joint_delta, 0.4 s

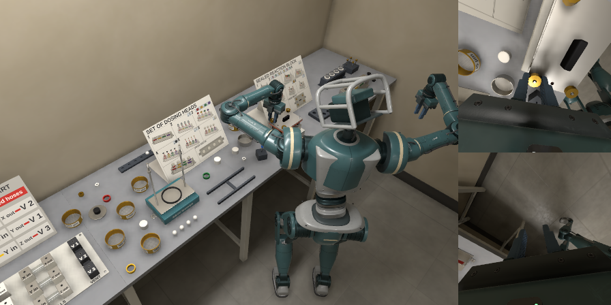R joints 103 71 -87 77 91 -106 85, 455 -504 1022, 0 0 -100, -98 -20 0, 33. L joints 105 58 -98 110 -81 91 -165, 429 260 963, 0 -1 -100, -58 -81 1, 23. Torso joints 341. Base. Camera -971 407 2094, 71 5 -71, 7 -100 0

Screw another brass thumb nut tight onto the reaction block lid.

L500501500500500501499515 B500500500
